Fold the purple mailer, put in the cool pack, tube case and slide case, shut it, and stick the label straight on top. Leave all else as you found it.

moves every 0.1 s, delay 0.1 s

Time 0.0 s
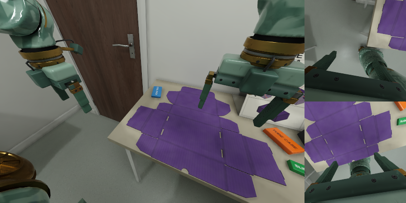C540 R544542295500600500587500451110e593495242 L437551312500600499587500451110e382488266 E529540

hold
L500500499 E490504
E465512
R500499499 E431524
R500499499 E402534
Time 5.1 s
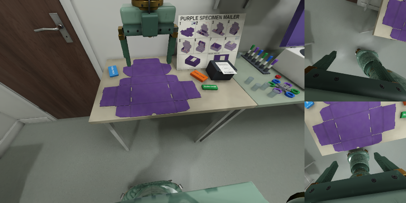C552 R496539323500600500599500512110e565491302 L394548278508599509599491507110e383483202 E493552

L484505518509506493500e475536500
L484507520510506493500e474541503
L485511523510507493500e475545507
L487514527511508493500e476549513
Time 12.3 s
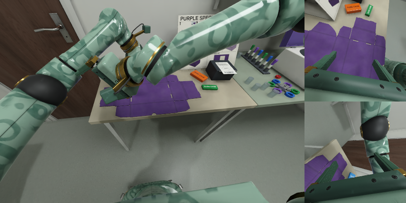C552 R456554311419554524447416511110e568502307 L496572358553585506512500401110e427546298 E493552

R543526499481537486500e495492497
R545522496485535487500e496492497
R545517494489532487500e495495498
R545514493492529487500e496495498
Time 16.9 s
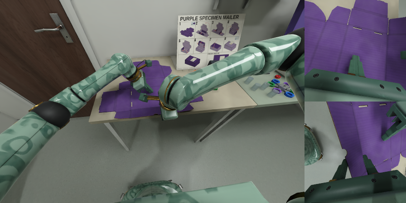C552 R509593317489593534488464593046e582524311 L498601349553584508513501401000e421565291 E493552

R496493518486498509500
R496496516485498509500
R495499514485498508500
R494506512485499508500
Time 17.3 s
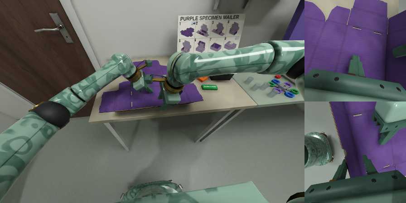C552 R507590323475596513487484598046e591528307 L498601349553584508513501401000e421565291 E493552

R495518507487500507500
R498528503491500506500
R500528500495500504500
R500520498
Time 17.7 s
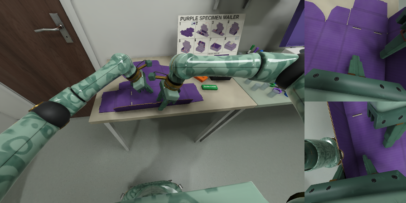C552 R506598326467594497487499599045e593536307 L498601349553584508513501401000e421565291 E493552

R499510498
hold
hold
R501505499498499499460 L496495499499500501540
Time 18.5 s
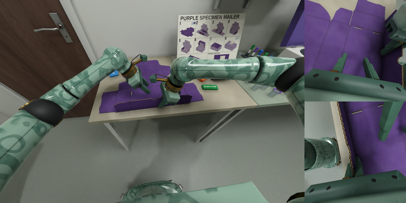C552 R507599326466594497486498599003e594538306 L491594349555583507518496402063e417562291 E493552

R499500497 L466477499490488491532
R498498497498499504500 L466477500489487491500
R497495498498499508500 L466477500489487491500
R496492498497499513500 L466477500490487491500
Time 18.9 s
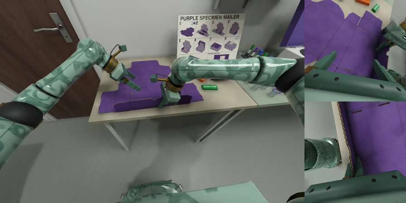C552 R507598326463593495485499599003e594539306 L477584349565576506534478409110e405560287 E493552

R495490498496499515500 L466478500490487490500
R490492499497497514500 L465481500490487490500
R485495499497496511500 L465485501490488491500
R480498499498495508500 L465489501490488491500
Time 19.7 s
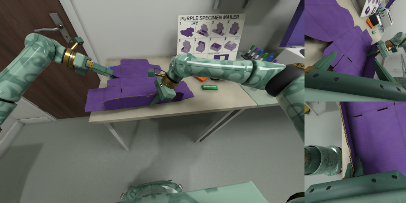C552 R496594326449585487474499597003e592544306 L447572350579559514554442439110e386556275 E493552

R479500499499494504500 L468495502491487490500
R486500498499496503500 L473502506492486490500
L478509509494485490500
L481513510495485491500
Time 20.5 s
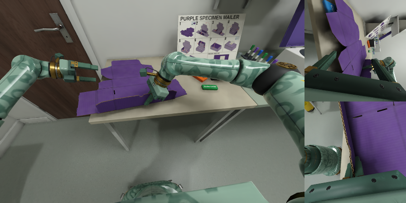C552 R489594326449584484468499595003e585545309 L430580357583542536553419473110e380562265 E493552

L534514521
R499501499499499500500 L533506517503502498500
R498502499500499497500 L525503510506504496500
R497503498502500493500 L515501502509505494500
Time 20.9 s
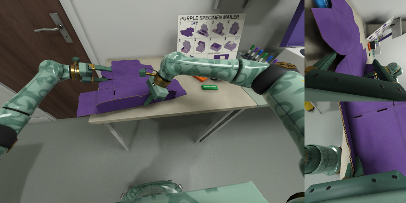C552 R489594326450585484468499595003e584545309 L442586365585539537550419471110e389567272 E493552

R497503498504499489500 L508499496511507492500
R498503497504498487500 L504498493512508492500
R499503498504498487500 L503497494511508492500
L502498496507505495500
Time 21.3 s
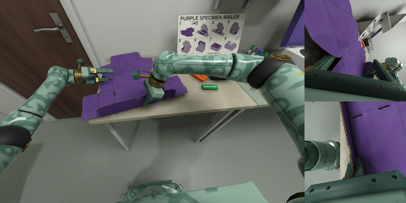C552 R488596326463592489469499595003e579540311 L445586364591524533538420454110e394572273 E493552

R500501499500498496500
hold
hold
R500499499500500500500
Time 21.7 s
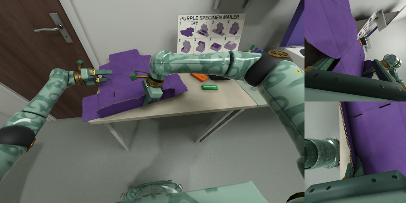C552 R488596326465593489468499595003e576539312 L445585363593520531534420450110e396573274 E493552

hold
hold
hold
R500500500500500499540
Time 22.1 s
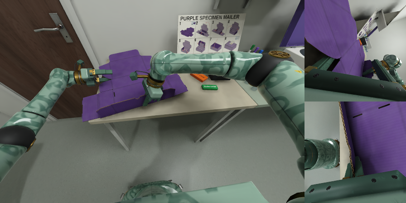C552 R488596326464593490469499595003e577539312 L445585363593520531534420450110e396573274 E493552

R500500500500500499540
R500500499500499499540
R500500499500499500540
R500500499500500500540
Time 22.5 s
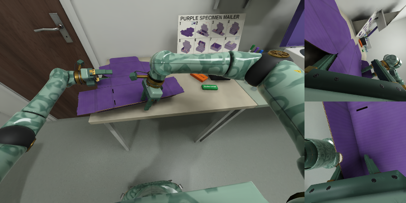C552 R488596326465593490468499595069e576539312 L445585363593520531534420449110e396573274 E493552

R501499500500500500517
hold
hold
hold
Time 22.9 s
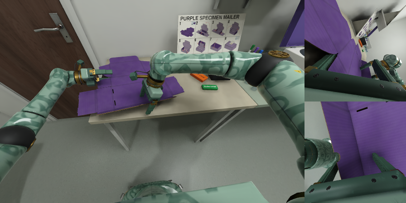C552 R488596326465593490468499595100e576539312 L445585363593520531534420449110e396573274 E493552

hold
R500500499
R500504498500500499500
R501509498500499497500 L500499499
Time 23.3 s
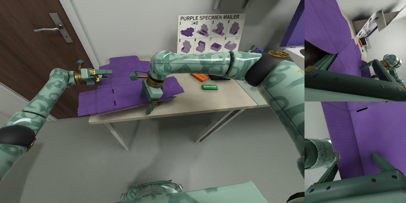C552 R488596326465593490468499595100e576539312 L445585363593520531534420450110e396573274 E493552

R501512498 L501495495502501500500
R500511498 L502490491505503501500e499506495
R500511498 L504482481510505503500e494508489
L505477472513507505500
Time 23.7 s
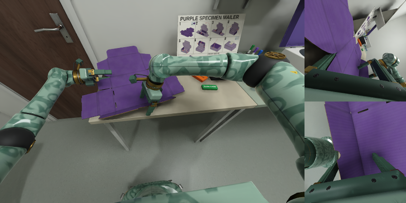C552 R488598326467594491468497595100e575540313 L446583361594519529533423445110e395574273 E493552

L508478464515507505500
R501509499 L509483461516506505500
L510490460515505504500
L510494459511504502500
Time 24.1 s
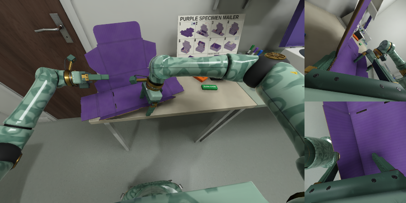C552 R488599326466594492467496594099e576540313 L449575346594521526533441427110e389577263 E493552

L510500460506503500500
L510504465502504499500
L504502489500502499500
L495497518500499500500
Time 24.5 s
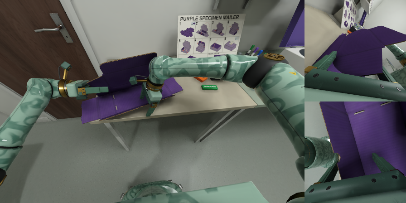C552 R488600326467594491467497594100e576540313 L453575331595519524531447421110e384581250 E493552

L491497533500498500500
L490501534499497500500
L492506530499497500500
L493510525499497500500
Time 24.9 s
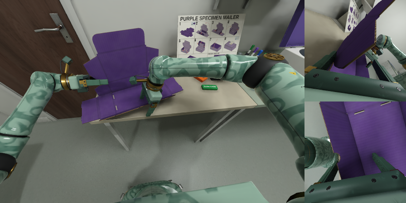C552 R488600326467594491467497594099e576540313 L449574343594519528534447422110e387580257 E493552

L495512520500497500500
R501504500 L495512517500497500500
R501503501 L496512514
R501501501 L497512512499498500500
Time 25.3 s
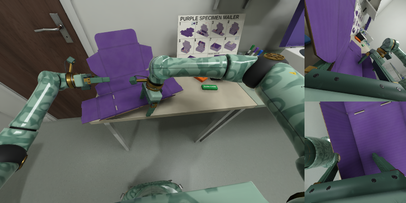C552 R488599326467594491467498594100e576540313 L447579351593519531536447423110e391580262 E493552

R500499500 L497512511
R500497500 L497511510500498500500
L498507506
R500498499 L499502502
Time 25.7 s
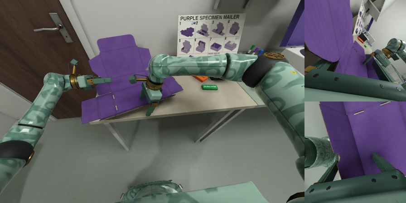C552 R488599326468594490467499595100e575540312 L446584355593519532538447424110e394580265 E493552

hold
hold
R500500505500500500460 L495506496
R499500510500500500460 L489511493499500501500
R499500508500500500460 L485511490497502506500
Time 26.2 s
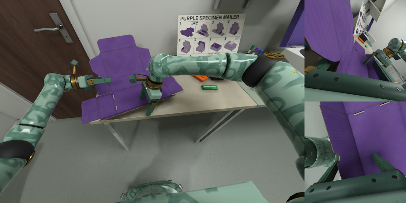C552 R488599327468594489467499595096e575540312 L445585355593519533538447424110e394581265 E493552

R500500502500500500460 L484508487494504512500
R500500500500500500460 L484506485492505515500
R501504497499500499490 L484506486492505514500
R500505499499500500492 L489503492495503509500
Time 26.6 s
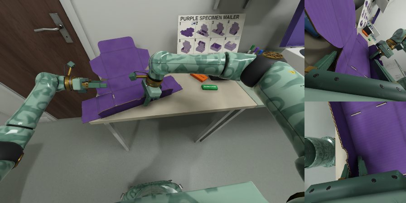C552 R488598329467594490467499595017e574540313 L438589350590534527542447426110e389577263 E493552

R500506499499500500490
R501505498499500499493
R501504499500500499489 L501500500500501500500
hold
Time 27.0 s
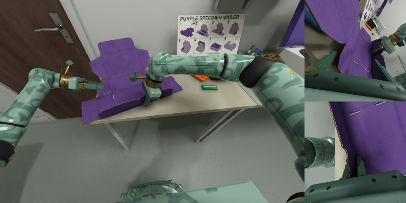C552 R487599329467594490467499595008e574541313 L435590348588543523545447428110e386574264 E493552

hold
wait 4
L501500500
hold
hold
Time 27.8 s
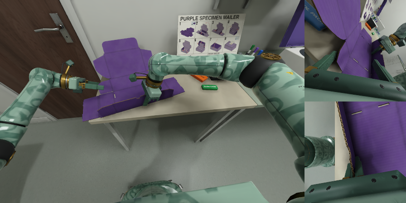C552 R488599329468594490466499594003e574540313 L435590348588543522544447427110e387574264 E493552

hold
L505489486500498500500
L512479473500496500500
L523476473
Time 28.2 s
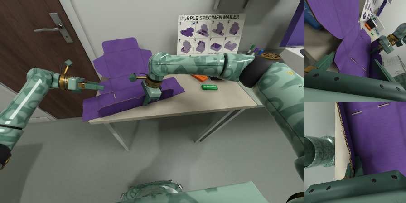C552 R488599329468594490466499594003e574540313 L437588345587543524546447428110e385574262 E493552

L534480483
L541490498
L541501509
L534514519
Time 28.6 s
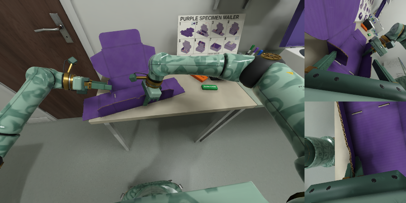C552 R488599329468594490467499594003e574540313 L451582340587543526547447429110e383575257 E493552

L525523522
L513519515
L502506504
L490487489
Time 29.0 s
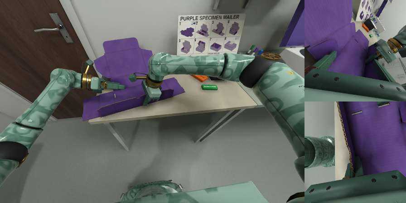C552 R488599329468594490467499594003e574540313 L460588347587543525546447429109e391578265 E493552

L480476477
L469479473
R500504499 L465490473501502502500
L474501465503504505500
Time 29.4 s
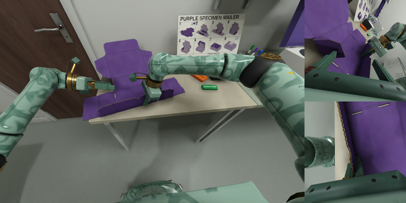C552 R488599329468594490467499594003e574540313 L450581338587543526547448429110e383575258 E493552

L485507455505506509500
L492510449506508510500
L493510448506508511500
L493510448505508511500
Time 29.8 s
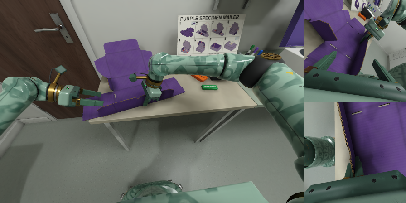C552 R488599329468594490467499594003e574540313 L444584319583551522546459421110e374571243 E493552

L494510449505508510500
L500511450505507508500
L509512454505505507500
L525509474503503504500
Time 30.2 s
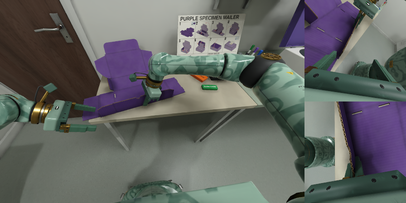C552 R488599329468594490467499594003e574540313 L443588298577561519544472415110e366561226 E493552

L535505497
L523501521
L505499535
L503500540
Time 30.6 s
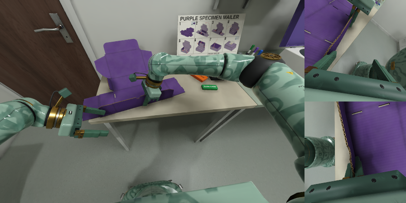C552 R487599329468594490467499594003e574540313 L452590300576562519543474413109e368566229 E493552

L514500538
L527500528
L536499515
L539499498
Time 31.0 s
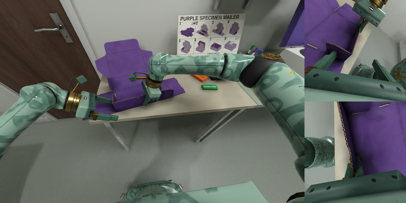C552 R487599329468594490468499595003e574540313 L460590313576562518542474413110e376574245 E493552

L536499487
L523500488
L506500496
L485500507
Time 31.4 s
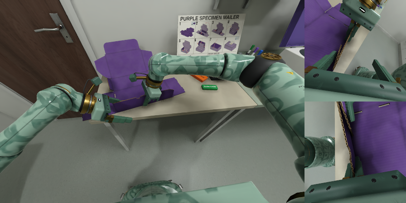C552 R488599329468594490467499594003e574540313 L472590310575563520543475413110e382578251 E493552

L467500514
L457500507
L459500496e481488474
L474499494
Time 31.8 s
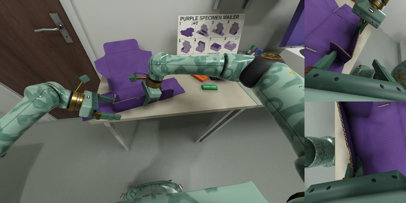C552 R488599329468594490467499594003e574540313 L458590313576562519543474413110e377574247 E493552

hold
hold
hold
hold
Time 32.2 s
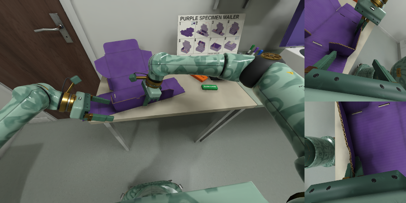C552 R488599329468594490467499594003e574540313 L454590312576562519543474413110e374572242 E493552

hold
R500501500498500503500 L478496509503500502500
R500498500497500506500 L457492518505501503500
R501496500496501509500 L448489521505501504500
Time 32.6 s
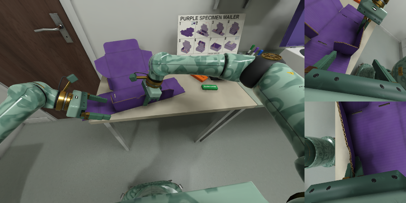C552 R488599329466594489467499594003e574540313 L448589314575563520543477413110e373571242 E493552

R501495499496500509500 L448489521506501504500
R501494499495500510500 L448489521506501504500
R500494499495500511500 L448489522506500504500
R501495500495501511500 L449489522505500505500
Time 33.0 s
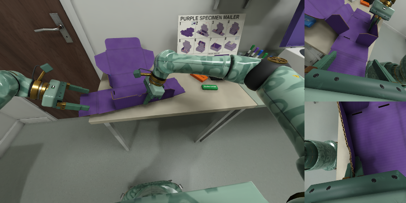C552 R488596329458590486467499594003e578542312 L426584323572565524542487410110e370565241 E493552

R501495500495501511500 L450492521505501505500
R501497499 L456509518504500503500
R500499499497500506500 L465528516503500502500
L481541519502500502500
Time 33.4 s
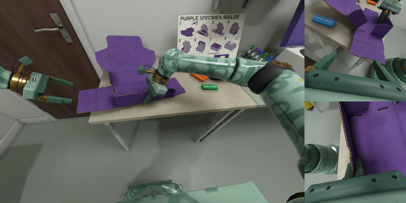C552 R489594329451585483467499594003e582545310 L406585331569566528542495409110e370562245 E493552

L499543524
L517528527500499501500
R500502499 L528508527499499500500
R500504499499500499500 L527495522496500496500
